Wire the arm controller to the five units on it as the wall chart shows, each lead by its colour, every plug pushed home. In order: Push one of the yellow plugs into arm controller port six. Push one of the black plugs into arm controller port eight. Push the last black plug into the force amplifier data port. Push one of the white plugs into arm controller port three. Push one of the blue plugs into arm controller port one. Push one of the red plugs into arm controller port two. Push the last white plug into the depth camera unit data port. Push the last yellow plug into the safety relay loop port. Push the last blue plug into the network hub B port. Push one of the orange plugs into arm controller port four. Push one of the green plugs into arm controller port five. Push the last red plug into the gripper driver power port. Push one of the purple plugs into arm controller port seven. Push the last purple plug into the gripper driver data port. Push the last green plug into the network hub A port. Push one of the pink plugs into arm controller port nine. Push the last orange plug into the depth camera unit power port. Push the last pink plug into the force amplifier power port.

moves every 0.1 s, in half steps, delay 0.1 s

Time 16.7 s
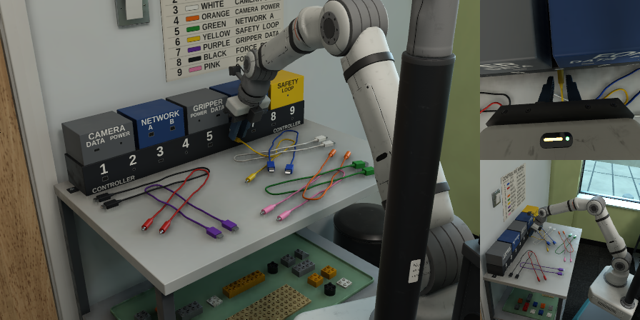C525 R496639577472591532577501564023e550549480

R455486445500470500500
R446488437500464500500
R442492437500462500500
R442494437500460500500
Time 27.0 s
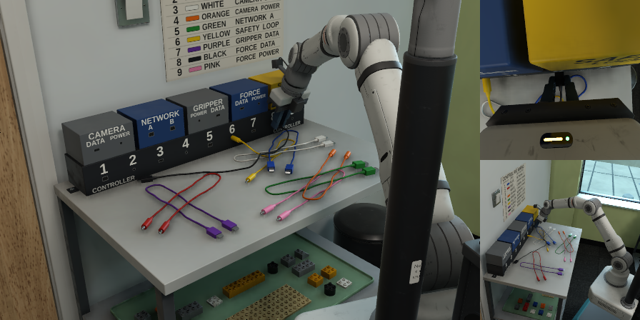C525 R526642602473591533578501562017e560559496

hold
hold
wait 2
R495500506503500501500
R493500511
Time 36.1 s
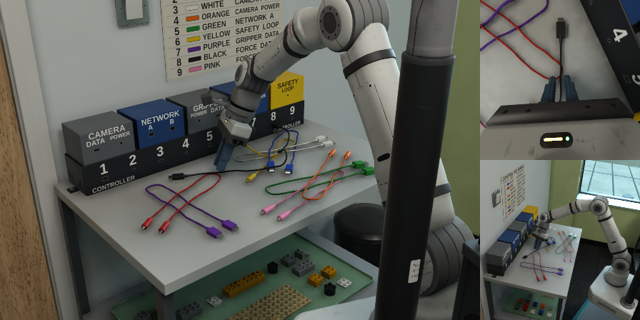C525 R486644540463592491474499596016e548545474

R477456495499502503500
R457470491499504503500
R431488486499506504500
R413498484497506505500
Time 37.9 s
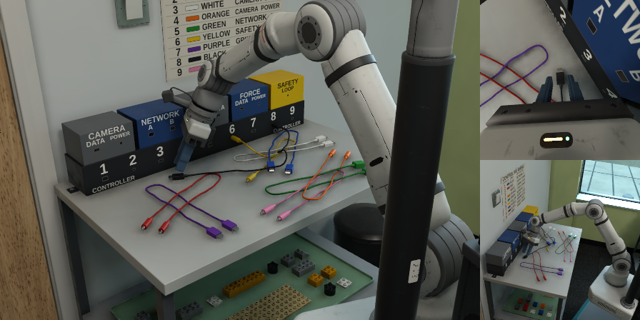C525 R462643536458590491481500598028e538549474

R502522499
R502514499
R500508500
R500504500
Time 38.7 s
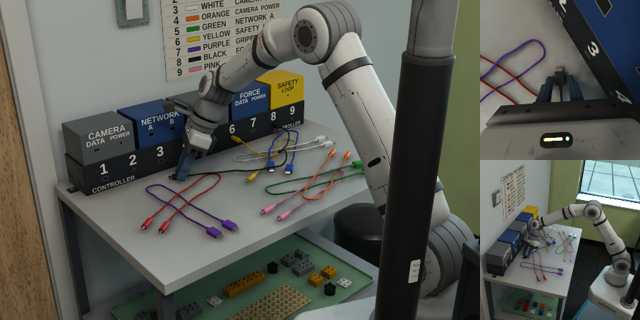C525 R462648536458590492481500598028e537551476

hold
hold
hold
hold
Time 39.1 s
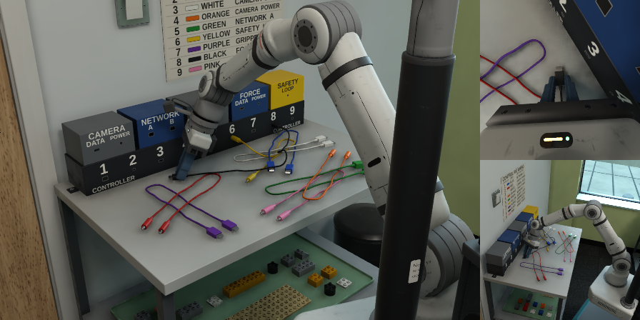C525 R462648536458590491481500598017e537551476

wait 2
R500488500
R505476503500502500500
R517466514501510502500
R529464526499520503500
R542464541499530503500
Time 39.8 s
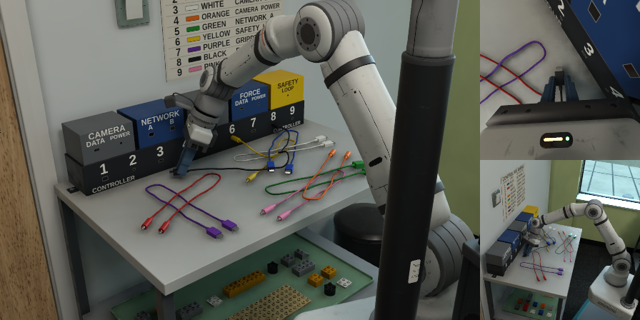C525 R464643538457590494486500599017e540548474

R552466551501536502500
R557468555501540502500
R557470555501540502500
R557472555501540502500
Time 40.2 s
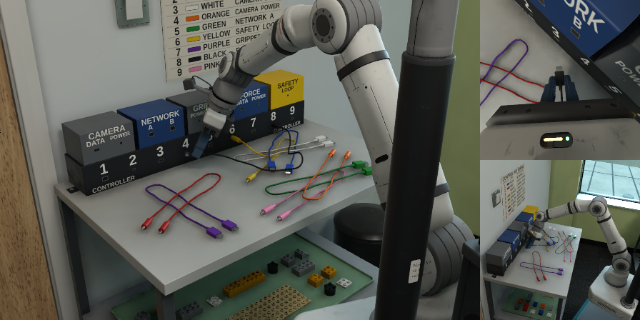C525 R475636548455589505512501599017e547545473

R557474553501540502500
R556474556501540502500
R556476556501540502500
R558478557503540503500
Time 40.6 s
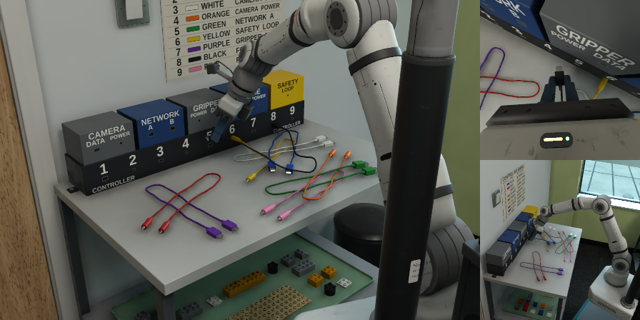C525 R485632558456589516536501593017e551544472

R557478555503540503500
R556476556503540501500
R553478554503538501500
R545482551503534501500
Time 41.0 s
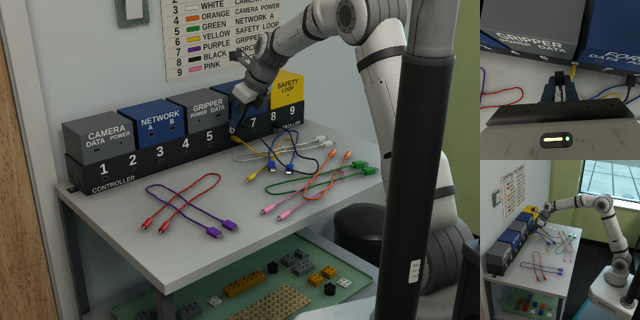C525 R497627570461587529561501579017e555543473

R539486542503530501500
R524490530502520499500
R514492519500512500500
R507496510500506500500
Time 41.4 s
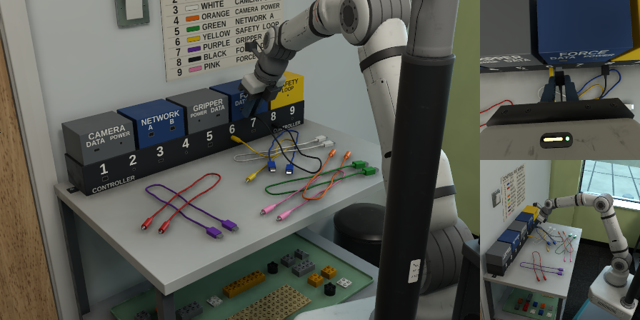C525 R505624579468587538577500564017e557543474

hold
hold
hold
R498500501
R495500504
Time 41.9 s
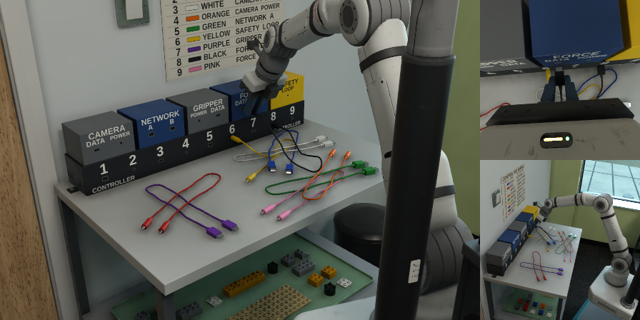C525 R506624580469587539578501562017e557543474

R492500507
R492500509
R494500508
R494500508
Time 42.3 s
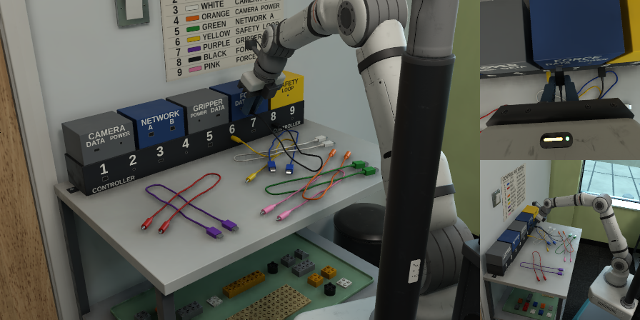C525 R505624582469587539578501562017e556544476

R494498508
R492498509
R491498511
R489498512
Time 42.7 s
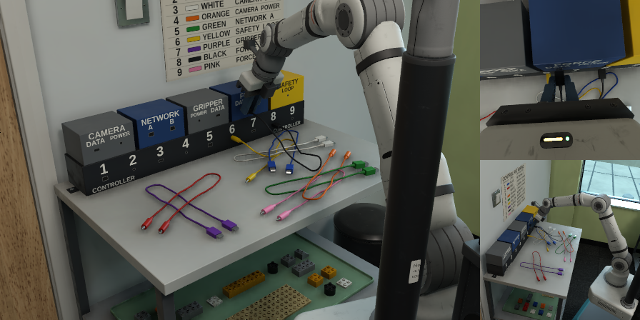C525 R504624583469587538578501562017e555546478

R488498514503498501500
R488500514
R487500512503500501500
hold
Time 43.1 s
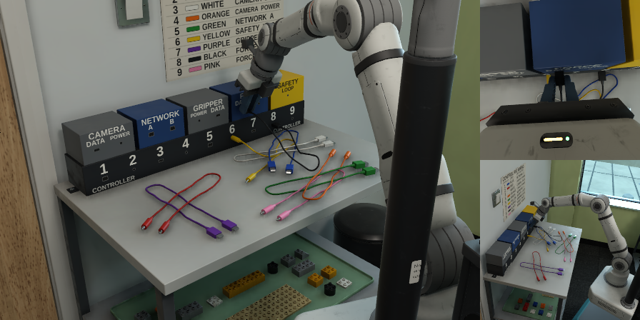C525 R503624584469588537578501563017e554547479

R499502503503500501500
hold
hold
hold
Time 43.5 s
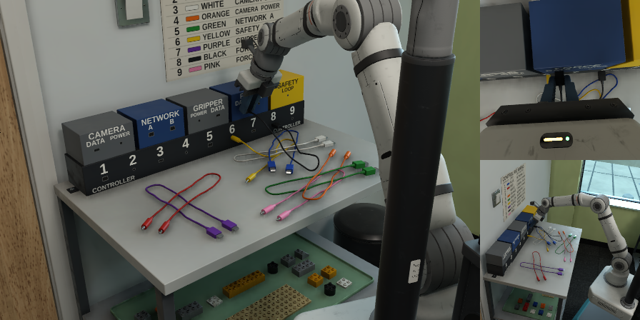C525 R503624584469588537578500563017e555546478

hold
hold
R494500506503500501500
R490500509
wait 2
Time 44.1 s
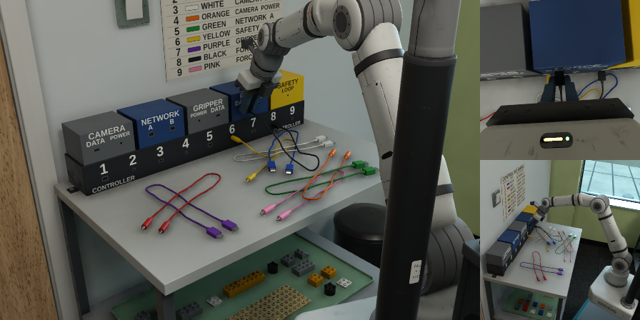C525 R503624584470588537578500563017e554546479

hold
R494500506
R497500503503500501515
R497500503503500501511
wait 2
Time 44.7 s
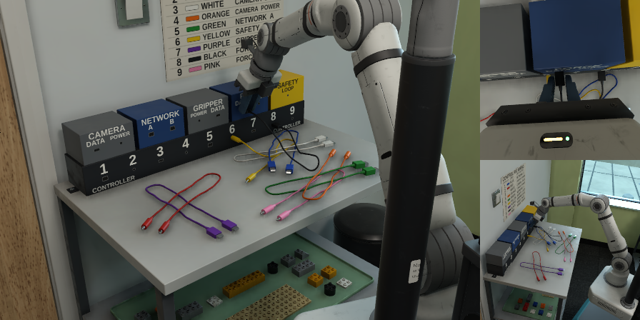C525 R503624584470588538578500563025e554546478

R499496498
R499486498
R501472497
R504446499500502500500
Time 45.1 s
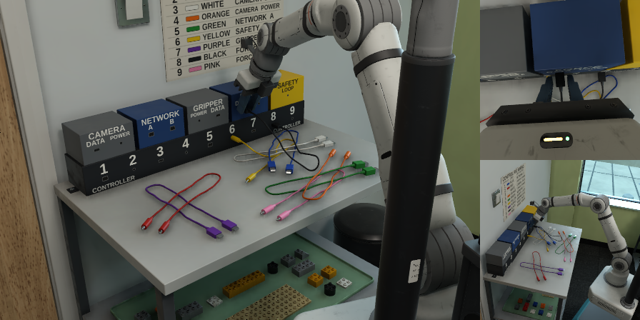C525 R503623584469587538578500563028e554546478

R510422497500504500500
R521412493501512502500
R533414492501520502500
R543432490500526500500
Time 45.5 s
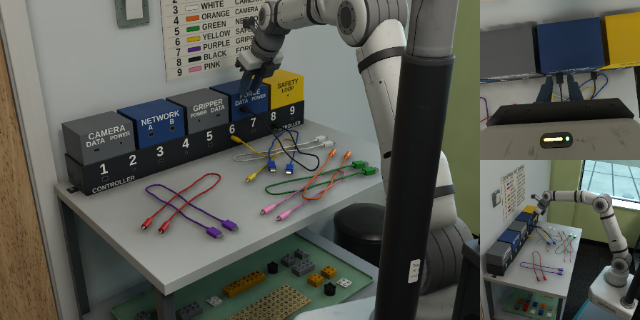C525 R505609583470587539580500560028e556543474

R549452491502532499500
R553476489503536501500
R556490491503538501500
R555504495502538499500
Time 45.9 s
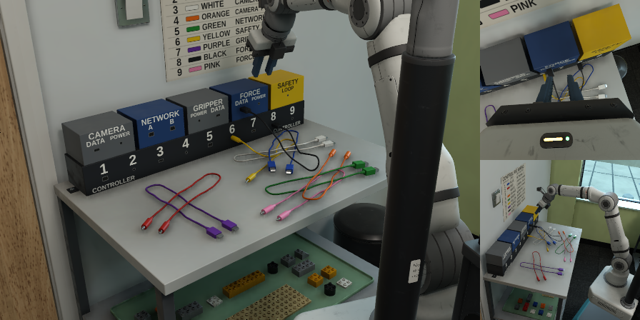C525 R515598581479586546591501541028e560539467

R552512498502538499500
R548520499502538499500
R548524499503538501500
R546530500502536499500
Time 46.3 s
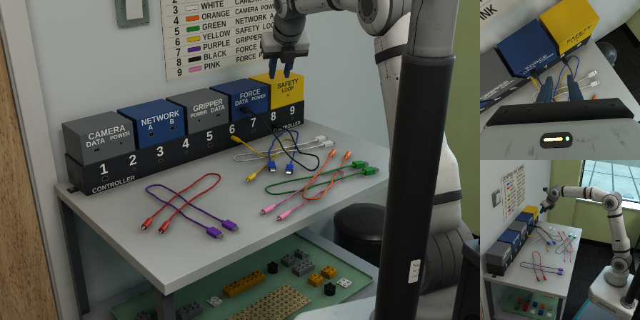C525 R527601580494586551599500511028e562537463

R545532503502536499500
R544538507502538499500
R544540507502538499500
R543544509502538499500
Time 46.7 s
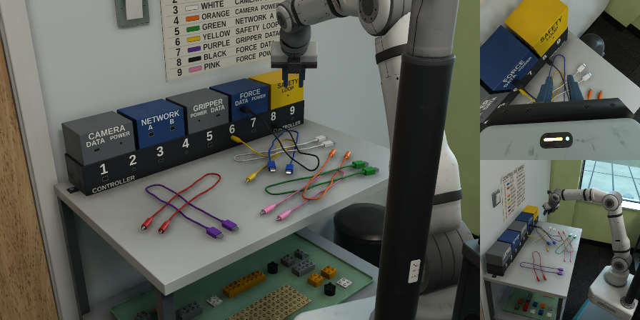C525 R536608581508585552599501484028e562538465

R539546511502538499500
R538548513502538499500
R536550514502538499500
R535552516502538499500
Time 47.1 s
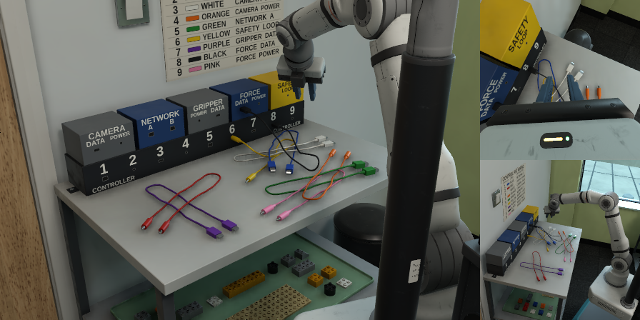C525 R544617583520585549592501461028e561540469

R533556519501538497500
R532556521501538497500
R528556523502536499500
R523552520502530499500
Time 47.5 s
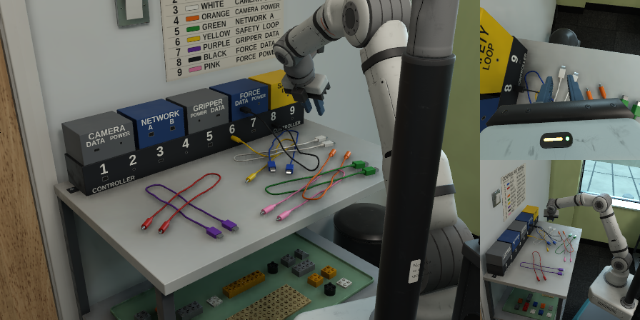C525 R552630588536584541576500435028e557548482

R518546517500524500500
R511534513500518500500
R507524508500510500500
R503510503502504499500
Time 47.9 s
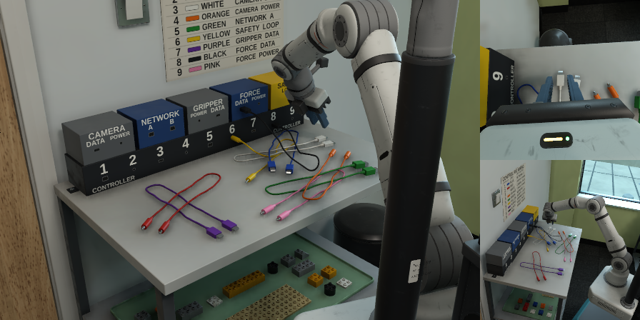C525 R555638591541584535565500424028e556552488

hold
hold
hold
R500510500498504501500
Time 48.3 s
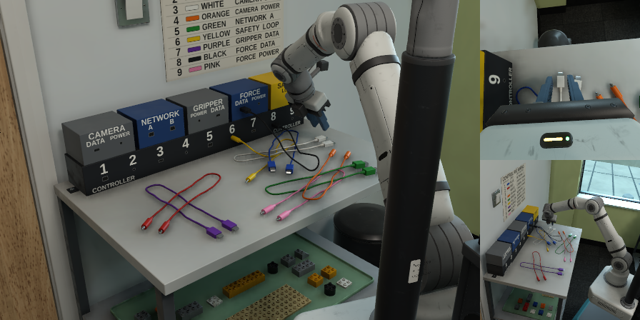C525 R555639591542583535563501423028e556553488

R498520501498506501500
R498528501498506501500
R499528498498506501500
R499528498
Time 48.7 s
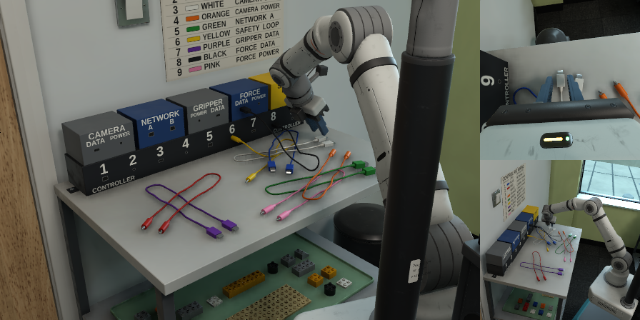C525 R555644591543584532560500420028e555556491

R500524500
R500516500
R500510500
hold
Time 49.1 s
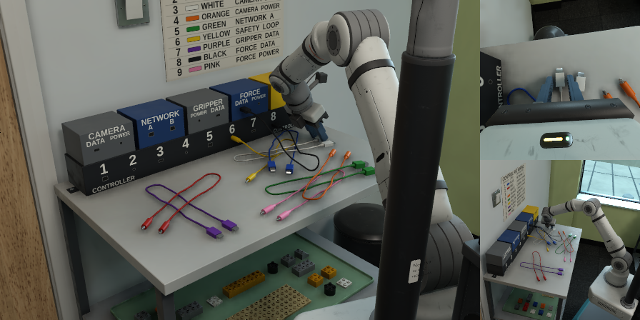C525 R555648591544584532559499420028e555557492

hold
R501500497500500500472
hold
hold
R500500500
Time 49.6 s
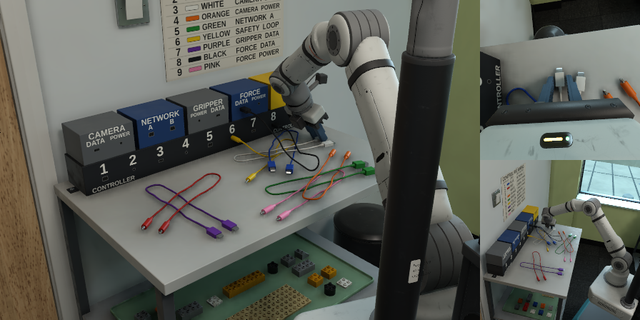C525 R555648591544584532559500420019e554557492

hold
hold
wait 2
R500488500
R501474504
